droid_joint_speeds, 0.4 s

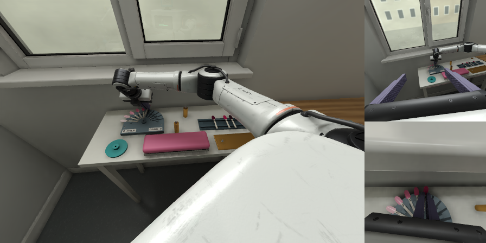R joints 83 22 -87 66 -127 87 89, 669 -242 49, 37 -36 -86, -69 -72 0, 6. L joints 25 52 48 144 -71 94 17, 327 237 367, 70 -64 -33, -67 -74 2, 128. Torso joints 277. Base. Head -40 45. Camera 133 -52 468, 55 -45 -71, -64 -77 0

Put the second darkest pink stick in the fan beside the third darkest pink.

[-0.01, 0.00, 0.00, -0.02, -0.01, -0.02, 0.00, 1.00, 0.00, 0.00, 0.00, 0.00, 0.00, 0.00, 0.00, 0.00, 0.000, 0.000, 0.000, 0.000, 0.00, 0.00]
